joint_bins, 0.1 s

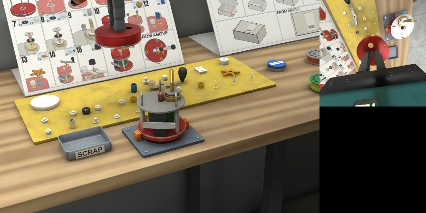R joints -23 12 83 0 85 -48, 722 287 203, -1 0 -100, -95 33 1, 17. Base. Camera -62 898 515, 66 -60 -45, -69 -73 -3

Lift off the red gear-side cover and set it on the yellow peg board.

130 134 125 128 125 126 20 128 128 128
